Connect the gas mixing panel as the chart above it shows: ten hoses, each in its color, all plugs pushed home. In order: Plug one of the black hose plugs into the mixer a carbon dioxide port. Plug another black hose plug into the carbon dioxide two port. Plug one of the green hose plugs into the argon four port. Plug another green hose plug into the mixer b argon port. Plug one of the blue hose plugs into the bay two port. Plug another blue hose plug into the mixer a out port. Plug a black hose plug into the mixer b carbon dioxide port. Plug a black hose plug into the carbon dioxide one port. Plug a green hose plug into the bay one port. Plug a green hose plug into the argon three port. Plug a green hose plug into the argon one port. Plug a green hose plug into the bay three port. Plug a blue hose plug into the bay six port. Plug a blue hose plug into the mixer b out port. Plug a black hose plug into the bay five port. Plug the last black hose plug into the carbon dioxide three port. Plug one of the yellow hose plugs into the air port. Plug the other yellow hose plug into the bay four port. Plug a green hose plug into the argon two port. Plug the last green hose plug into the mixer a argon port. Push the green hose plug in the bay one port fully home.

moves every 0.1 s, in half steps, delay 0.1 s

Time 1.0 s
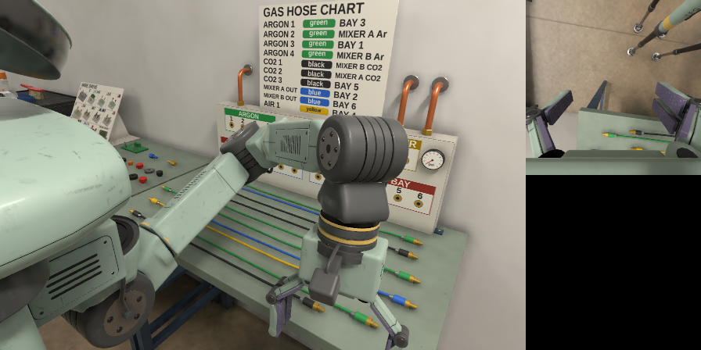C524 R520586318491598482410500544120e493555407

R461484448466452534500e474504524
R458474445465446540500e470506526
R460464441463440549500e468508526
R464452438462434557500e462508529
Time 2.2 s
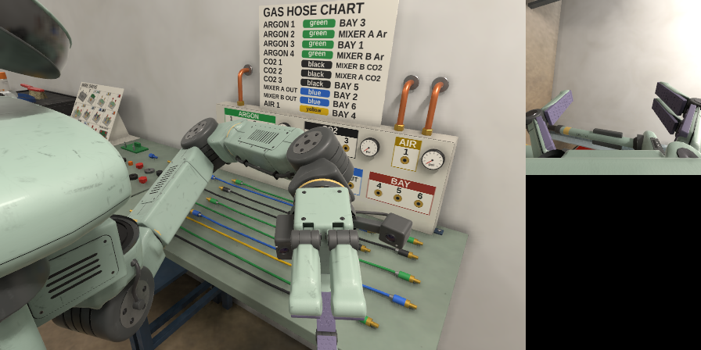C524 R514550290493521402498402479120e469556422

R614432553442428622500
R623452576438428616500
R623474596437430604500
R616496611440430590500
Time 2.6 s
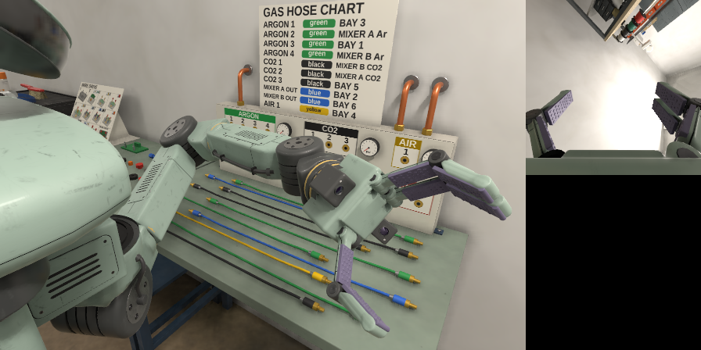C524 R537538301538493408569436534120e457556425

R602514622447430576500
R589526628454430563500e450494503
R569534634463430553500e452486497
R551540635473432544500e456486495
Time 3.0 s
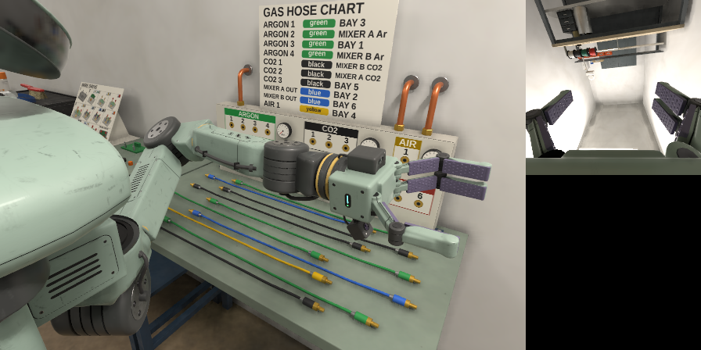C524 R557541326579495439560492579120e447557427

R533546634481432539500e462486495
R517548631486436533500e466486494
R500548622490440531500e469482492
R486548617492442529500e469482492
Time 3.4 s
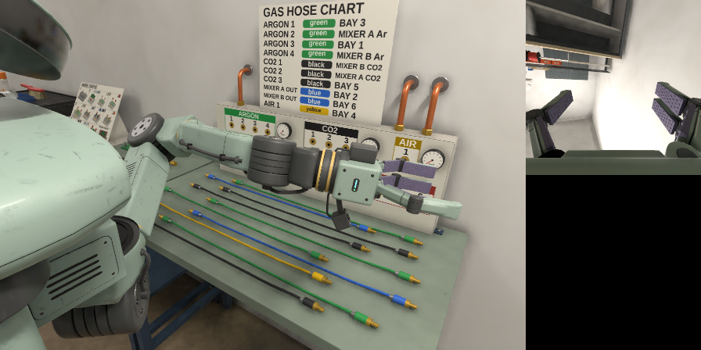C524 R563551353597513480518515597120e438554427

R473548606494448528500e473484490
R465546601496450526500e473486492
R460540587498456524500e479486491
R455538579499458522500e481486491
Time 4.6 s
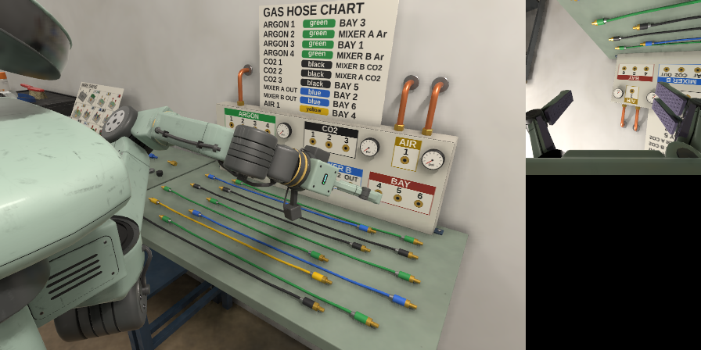C524 R543569392577548543445514583120e427549423

hold
hold
hold
B505502501
B517506504
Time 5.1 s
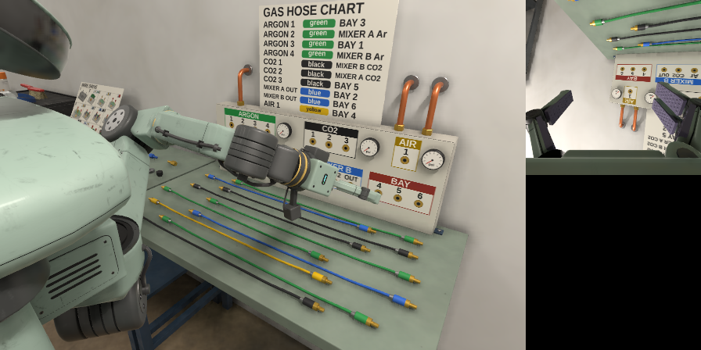C524 R542569392576548544444513582120e427549423

B532512508
B542517511
B544517512
B535514509
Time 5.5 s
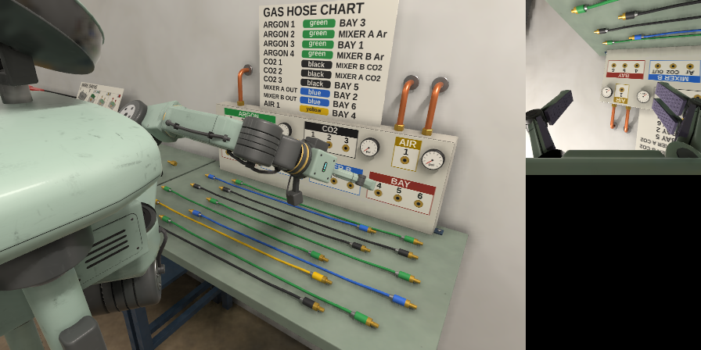C524 R544569409575548546442513581120e428549434

B520507505
hold
hold
hold
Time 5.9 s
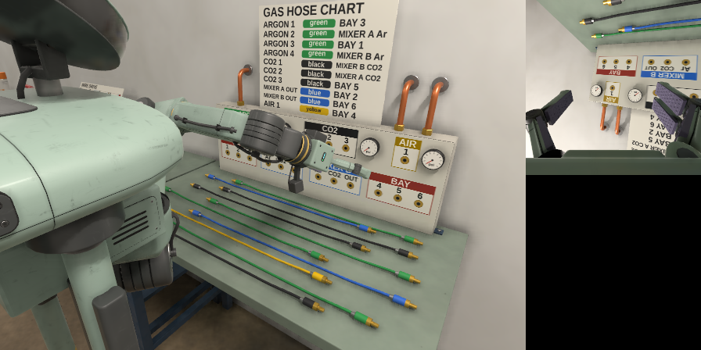C524 R546569419574548546442513580120e429549445

hold
hold
hold
R474508528496484506460e509526515
R448520558491468513460e514548525
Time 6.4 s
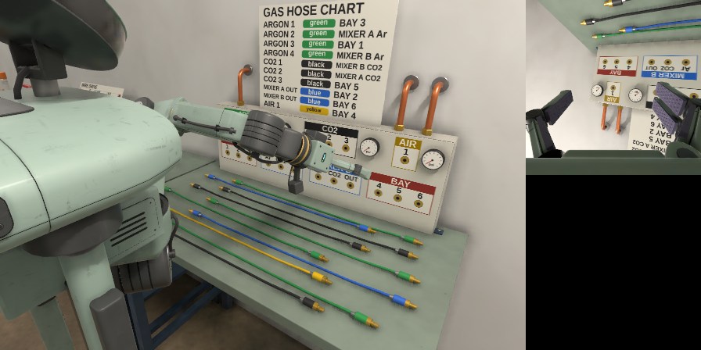C524 R545569418574548546442513580120e429549444

R429528581487456517460e497538516
R420530589485450519460e476506496
R414530594481444519460e463492488
R412530594479444517460e461492487
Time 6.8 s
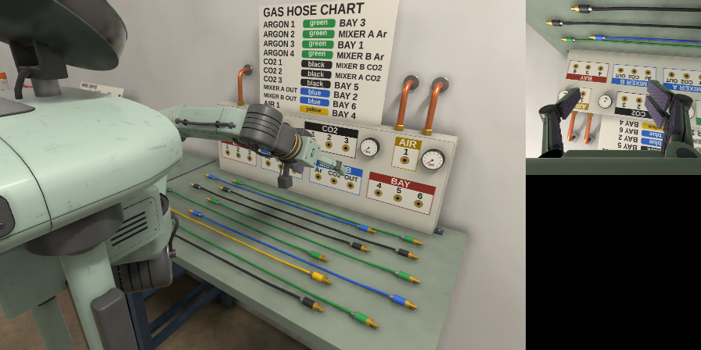C524 R532574432554559560421512560097e427555447

R412532596479444515460e457488483
R410532594477444514460e455486481
R412532592477442510460e461492485
R414530592476444508500e467504490
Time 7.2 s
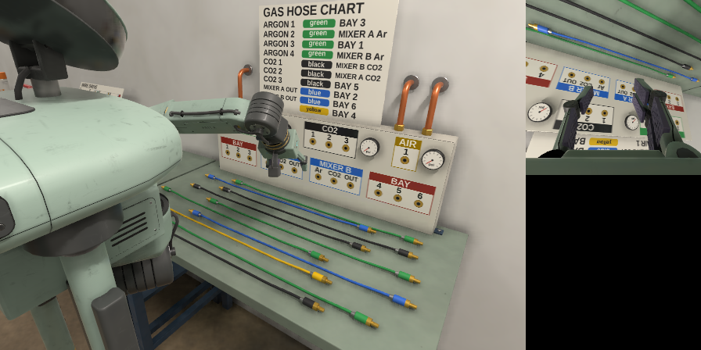C524 R515580451523573564403509524060e418554444

R414530592476444506500e470512494
R414530592474444504500e472514496
R414532590474444500500e476518498
R416532588476444498500e476514496
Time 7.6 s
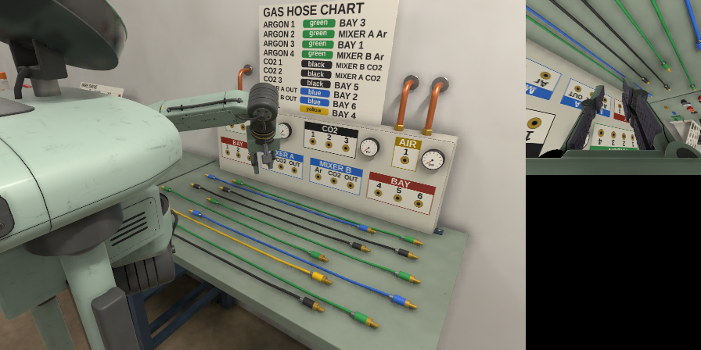C524 R497587470496584554401506484030e412556443

R418530588478444495500e477494485
R416530590477444491500e483494489
R420528587479446489500e488510499
R422528587479448487500e495524508
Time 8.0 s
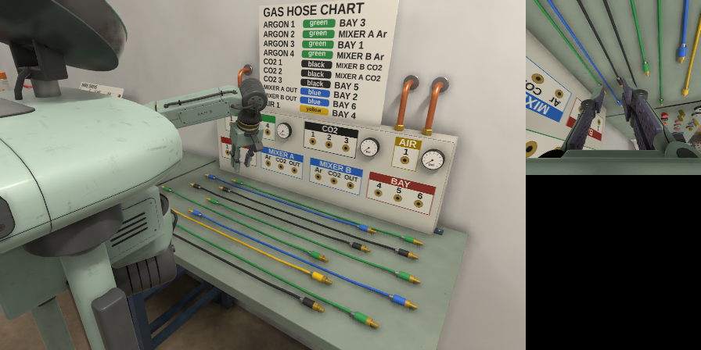C524 R480593488482593533416503446030e407557441

R437524572483456489500e499524508
R453518551489466491500e501518508
R472510530496480494500
R485504517500490498500
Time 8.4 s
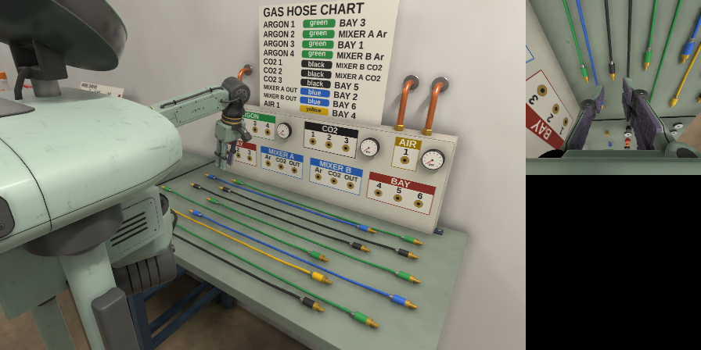C524 R467598503482597515437500422030e407561443

R494502506
hold
R500500500500500500500
hold
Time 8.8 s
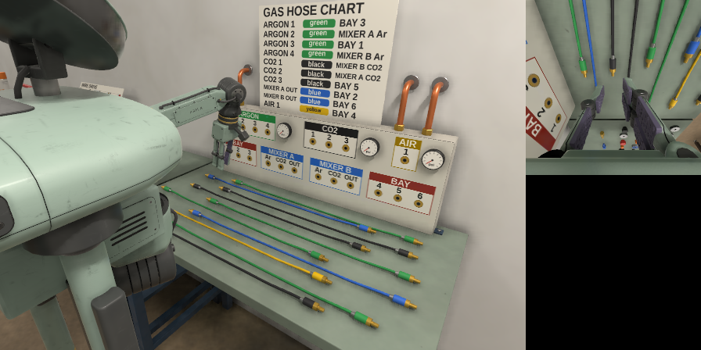C524 R465599505482597513440500420030e407562443

hold
R508526497
R514552493e496518504
R515574491e494510500
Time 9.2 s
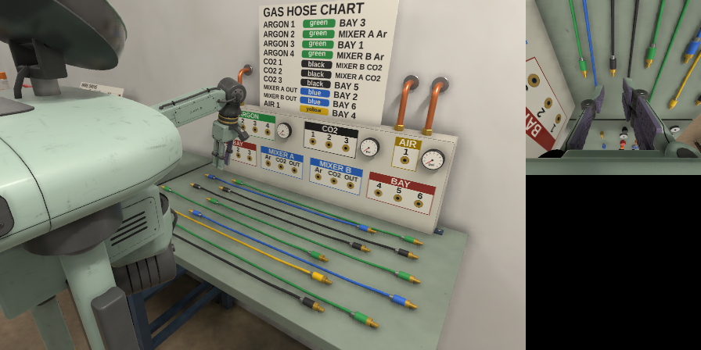C524 R465600505482597513441500420030e407563443

R513578491500498500500e492508499
R510574493e494516502
R508566495
R504546498
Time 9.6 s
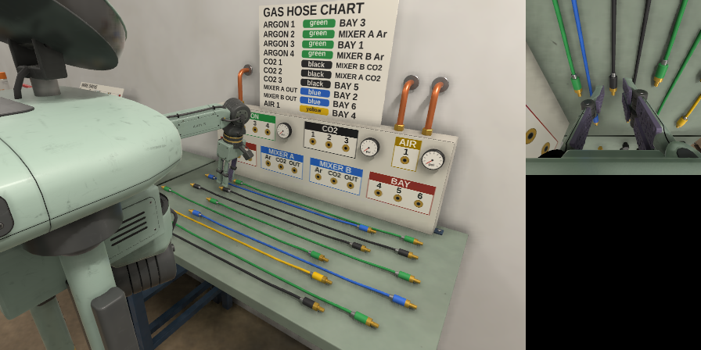C524 R468616503481597513441500419030e406566444

R502526498
R500512500
hold
hold
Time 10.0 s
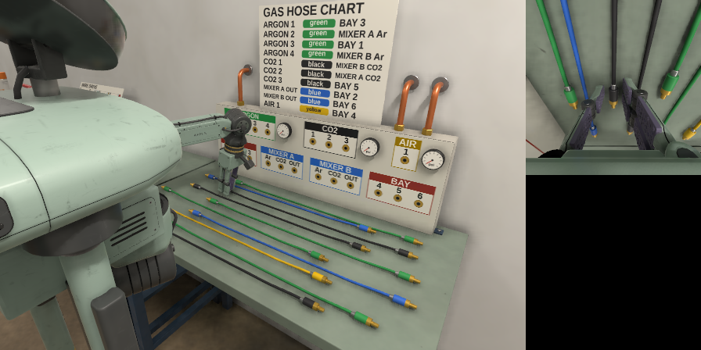C524 R468622503482597513441500419030e405569444

R500506500500500500470
hold
hold
hold
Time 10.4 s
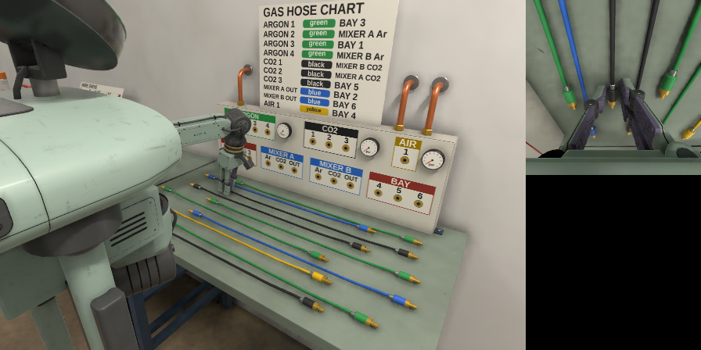C524 R468622502482597512441499419020e405569444

hold
hold
hold
hold
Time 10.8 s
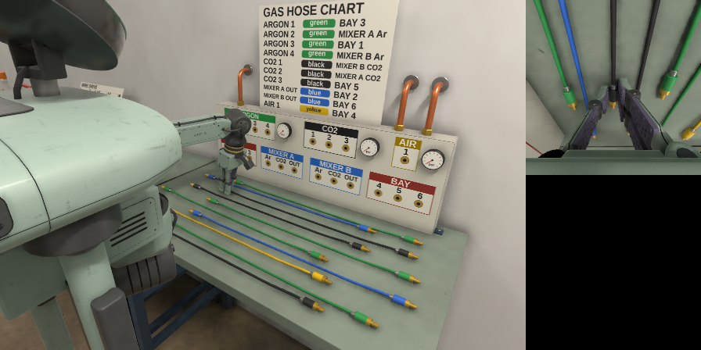C524 R468622502481597513441499419015e405569444

hold
hold
R504472502502510498500
R510440499504520498500
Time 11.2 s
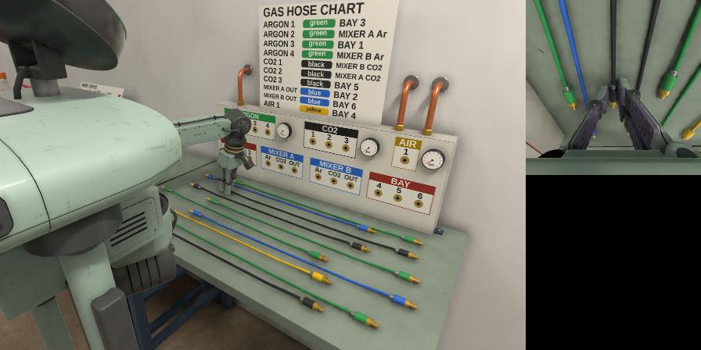C524 R468622502482597513441499419015e405569444

R523426490506538496500e493468486
R537438482506556494500e487480487
R543460479505564492500e481496489
R545472479505564490500e479510491
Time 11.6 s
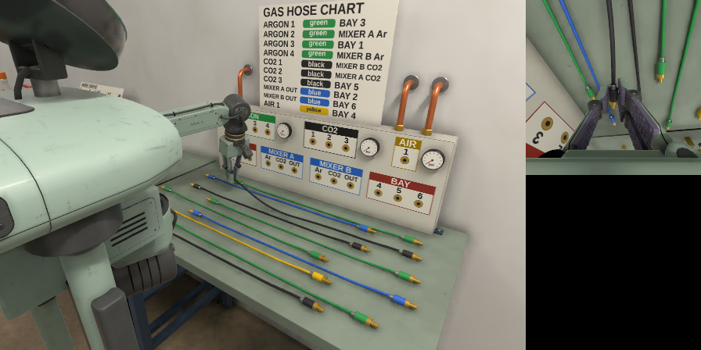C524 R474609500491597521419505442015e403564442

R547478479505564488500e482518495
R549482479503566486500e486524499
R549486479501566486500e492528505
R549488481499566488500e501534510
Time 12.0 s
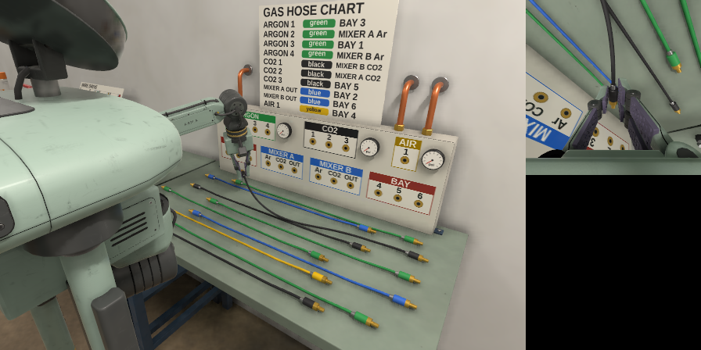C524 R484604496510597524402514485015e400567441

R553488484499566488500e511534515
R555492490497566488500e523532521
R558494502495566490500e538530526
R561498514495562492500e554526530
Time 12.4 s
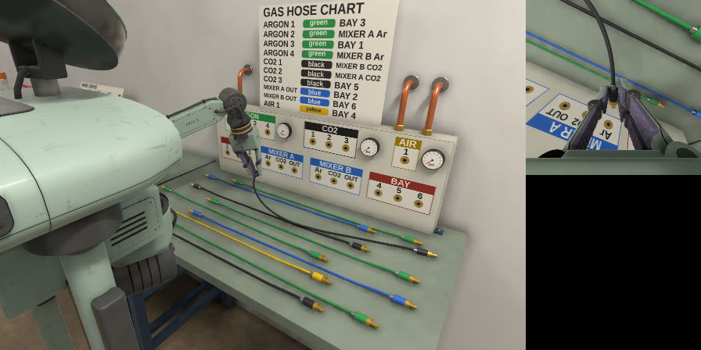C524 R494602493527595514407522530015e402574444

R556504526498548494500e558516528
R544508533500532496500
R526508528500516498500
R513504517502506500500
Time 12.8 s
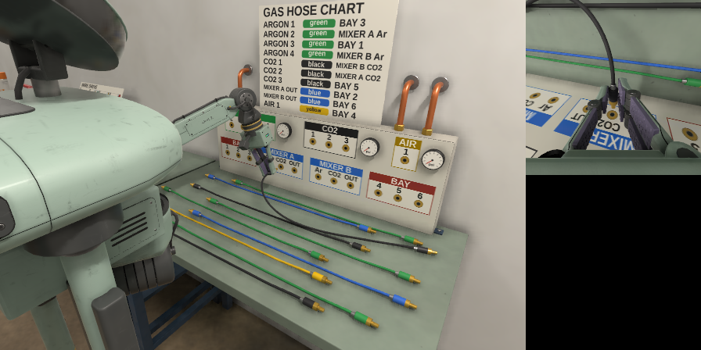C524 R505603498533594502421526556015e413577450

R505500508
hold
hold
R500500500
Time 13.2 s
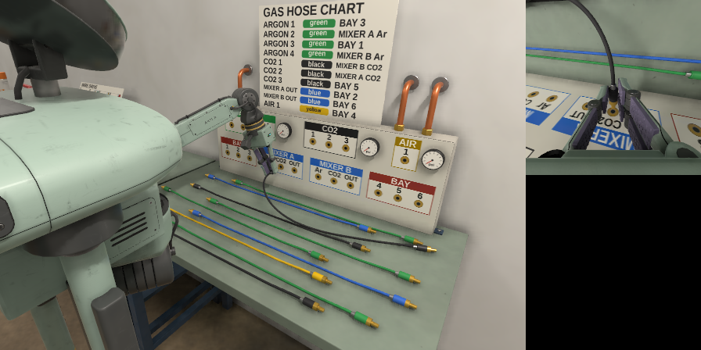C524 R506603500533594503422526557015e416578451

hold
hold
hold
hold
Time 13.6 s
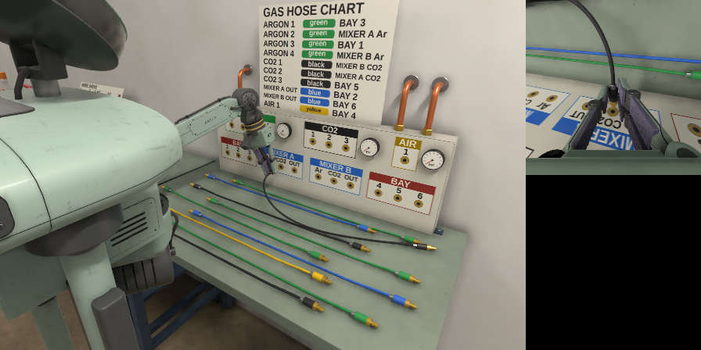C524 R506603500533594503422526557015e416578451

hold
hold
hold
hold
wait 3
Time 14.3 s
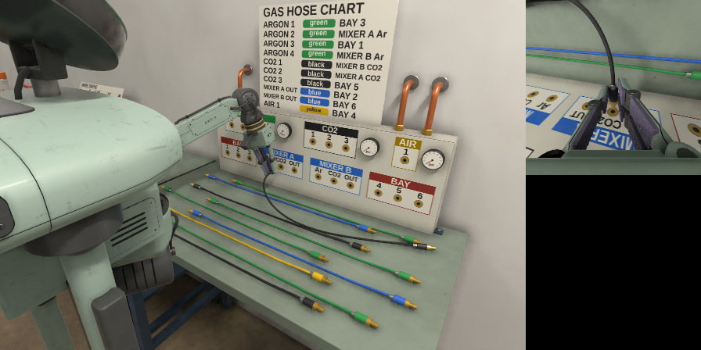C524 R506603500533594503422526557015e416578451

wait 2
R500500502498502500500
R502498506
R507496508498502502500
R507496510
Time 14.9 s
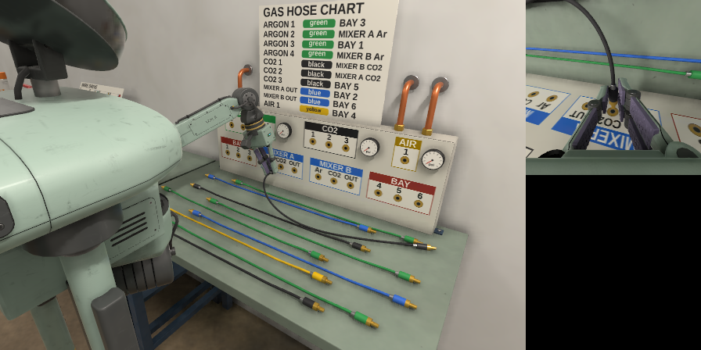C524 R506603500533594502422526557015e417578451

R507498510
R507500510
R509500509
R509500509502500498500
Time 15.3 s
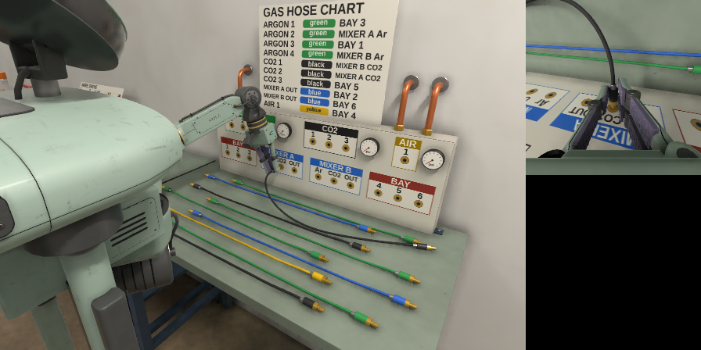C524 R507603502532595501422526558015e420577452

R509500511
R509500513
R509500513504500498500
R511502513
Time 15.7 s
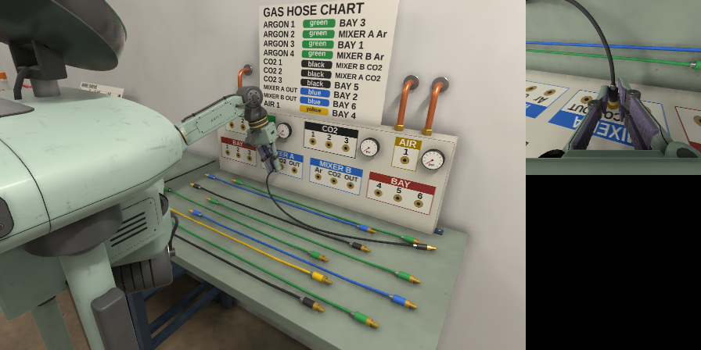C524 R508602504532595501423526558015e421577452

R513502515
R513502515
hold
R507500510
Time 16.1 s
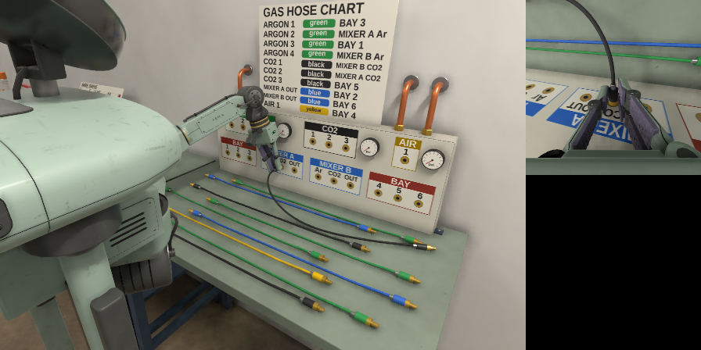C524 R509603505532595501423526558015e423577452

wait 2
R504500506502500498500
R502500502500500500511
R500500500
hold
R498500500
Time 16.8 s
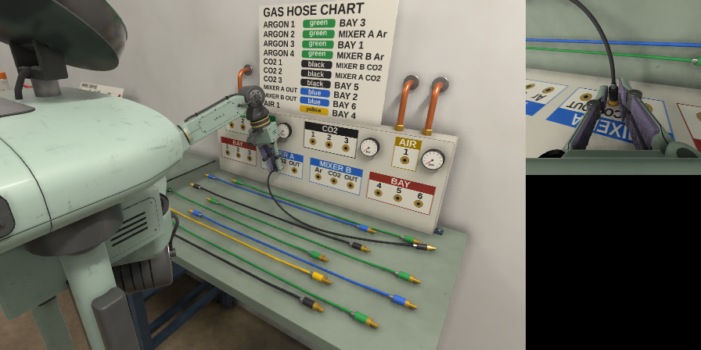C524 R510603505532595501423525558021e423577453

R500498500
R495478488500502500500e492482495
R490450473500506502500
R517446449502516502500
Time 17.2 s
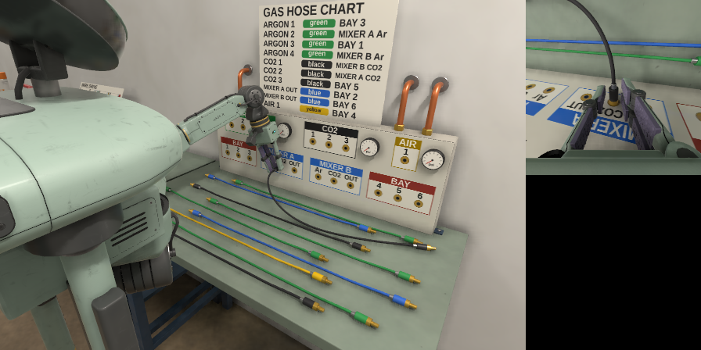C524 R509602505532595501423526558026e422576452

R555462426504528504500
R587486416504534506500e549484507
R595496418504534506504e561486508
R599502417506534504500e567488508
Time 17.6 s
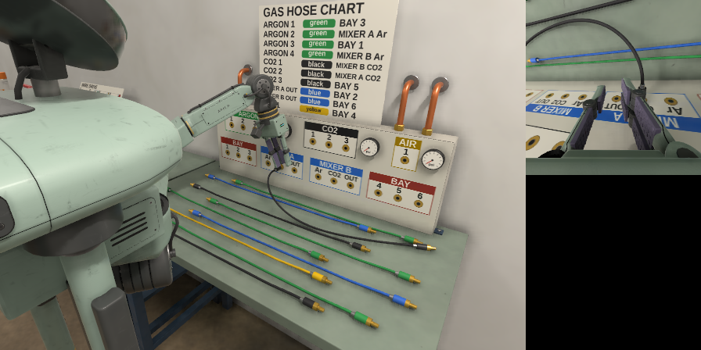C524 R518593491530595499433522571026e427571452

R597508419506534504500e569494505
R597508419506534504500e574494503
R597506417506534502500e580494501
R599506417506534502500e584494496
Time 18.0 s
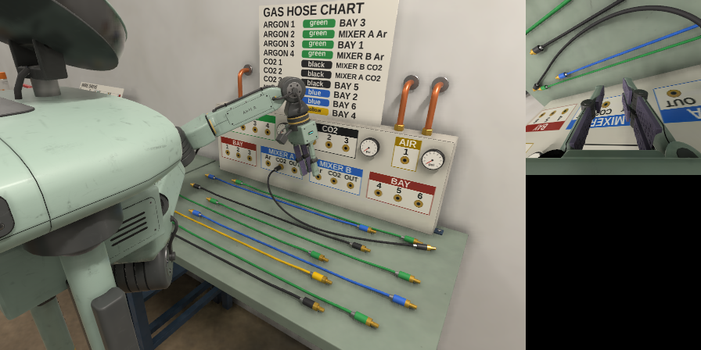C524 R538594474526596496451517586030e441569453

R597506419506534502500e588496492
R597506419506534502500e589494486
R599506419508534499500e589492480
R599506419508534499500e592492474
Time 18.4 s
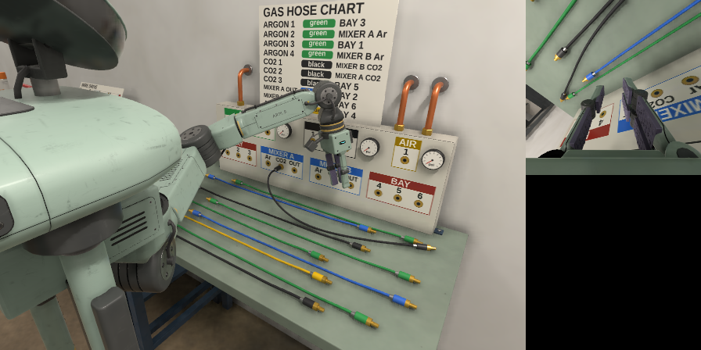C524 R558595458523597494473512596030e459568452

R597504421508534499500e594498470
R597506419506534500500e596500464
R597506419506532498500e591500458
R597506419508534497500e595496448
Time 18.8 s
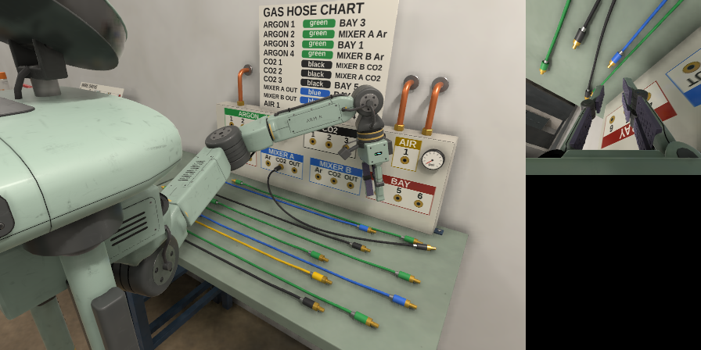C524 R575596443522597494494507600030e479567445

R595504424508532497500e588498442
R580504435506526498500e575496445
R561504450506520496500
R536502472504514496500
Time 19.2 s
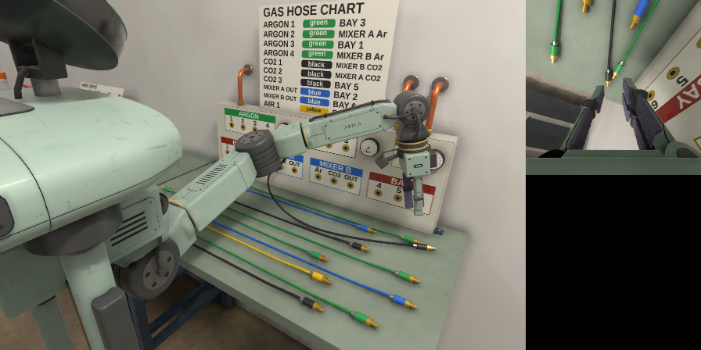C524 R597598425520598493520503598030e498566434

R521502485502508498500
R510502493
hold
hold
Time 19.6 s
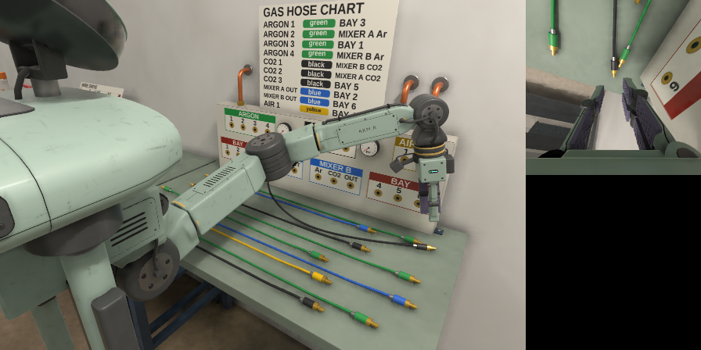C524 R602598421521598494526500596030e503566430

hold
R474518506500500500492
R447536512
R431552519500498500500
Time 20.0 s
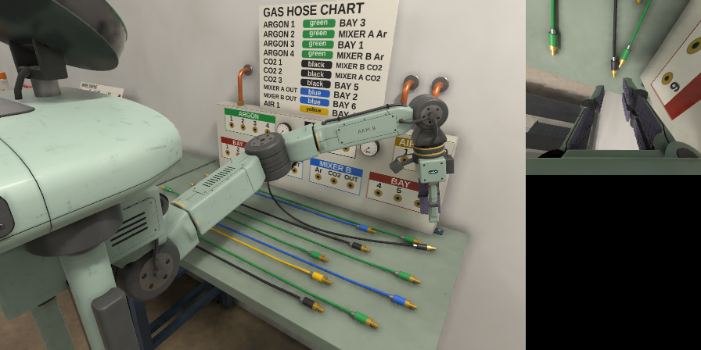C524 R602598421522597494526500597030e502567431

R431558517e428530557
R441568512500498500500e439532546
R455572511e450536535
R474566506e471534522
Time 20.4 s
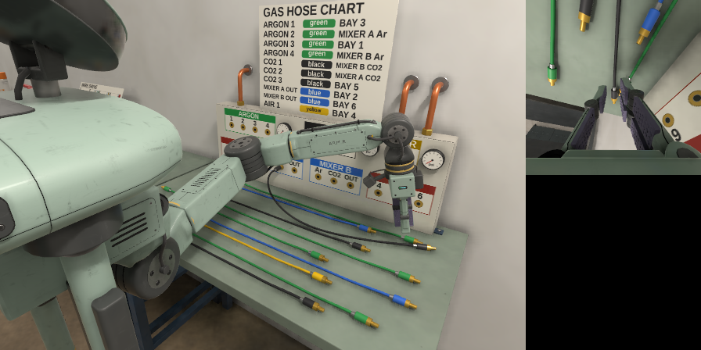C524 R587611424522597495525499597022e487573443

R492550503e487528511
R508528497e506514500
R518512497
R528500496
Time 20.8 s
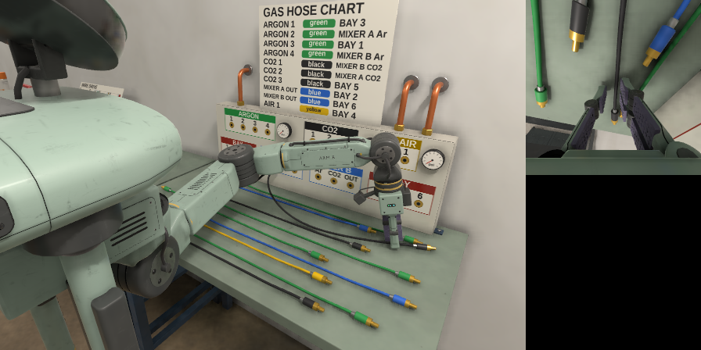C524 R585622425522597495525500597022e484579446

R536500496
R540500495
R540500493
R536500492
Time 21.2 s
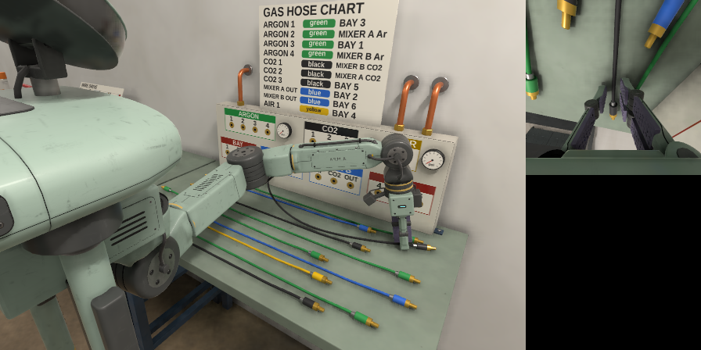C524 R591622424522597495525500597022e490579443

R532500492
R526500492
R520502495
hold
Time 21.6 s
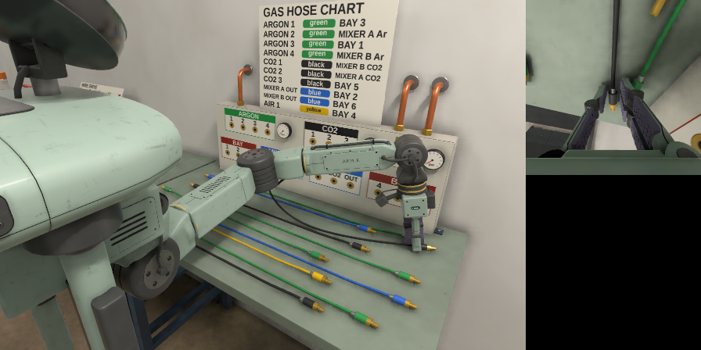C524 R598622423521598495525500597022e497579438

R504502500
R502502500
R502502500500500498478
hold
